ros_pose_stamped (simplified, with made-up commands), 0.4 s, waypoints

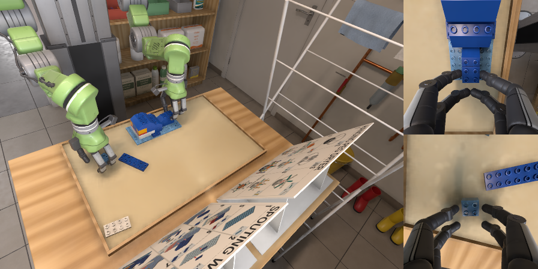R 457 -154 872, 0 0 -100, 94 34 0, 41, tips 18 -29 147, 18 29 147, -18 29 147, -18 -29 147. L 394 159 897, 0 -1 -100, -100 2 0, 30, tips 18 23 146, 18 -23 147, -18 -8 141, -18 7 142. Base. Camera 921 -207 1448, -48 51 -71, 61 78 15
right_pose: {position: {x: 0.4568, y: -0.1541, z: 0.8719}, orientation: {x: -0.575, y: -0.818, z: 0.002, w: 0.000}}
right_gripper: {position: 0.0413}
right_thumb: {thumb_x: 0.0182, thumb_y: -0.0287, thumb_z: 0.1468}
right_index: {index_x: 0.0184, index_y: 0.0286, index_z: 0.1467}
right_middle: {middle_x: -0.0184, middle_y: 0.0286, middle_z: 0.1468}
right_ring: {ring_x: -0.0184, ring_y: -0.0288, ring_z: 0.1466}
left_pose: {position: {x: 0.3938, y: 0.1592, z: 0.8971}, orientation: {x: 0.699, y: -0.715, z: 0.003, w: 0.002}}
left_gripper: {position: 0.0300}
left_thumb: {thumb_x: 0.0182, thumb_y: 0.0226, thumb_z: 0.1461}
left_index: {index_x: 0.0184, index_y: -0.0234, index_z: 0.1468}
left_middle: {middle_x: -0.0184, middle_y: -0.0075, middle_z: 0.1413}
left_ring: {ring_x: -0.0184, ring_y: 0.0071, ring_z: 0.1416}
base: {forward: 0.0000, left: 0.0000, turn_left: 0.000}

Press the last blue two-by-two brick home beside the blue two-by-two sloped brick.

right_pose: {position: {x: 0.4569, y: -0.1541, z: 0.8719}, orientation: {x: -0.575, y: -0.818, z: 0.001, w: -0.001}}
right_gripper: {position: 0.0414}
right_thumb: {thumb_x: 0.0182, thumb_y: -0.0280, thumb_z: 0.1463}
right_index: {index_x: 0.0184, index_y: 0.0289, index_z: 0.1468}
right_middle: {middle_x: -0.0184, middle_y: 0.0290, middle_z: 0.1468}
right_ring: {ring_x: -0.0184, ring_y: -0.0293, ring_z: 0.1467}
left_pose: {position: {x: 0.4012, y: 0.1593, z: 0.9183}, orientation: {x: 0.703, y: -0.711, z: 0.003, w: 0.000}}
left_gripper: {position: 0.0579}
left_thumb: {thumb_x: 0.0182, thumb_y: 0.0362, thumb_z: 0.1462}
left_index: {index_x: 0.0184, index_y: -0.0365, index_z: 0.1459}
left_middle: {middle_x: -0.0184, middle_y: -0.0340, middle_z: 0.1460}
left_ring: {ring_x: -0.0184, ring_y: 0.0337, ring_z: 0.1463}
base: {forward: -0.0001, left: 0.0001, turn_left: 0.000}
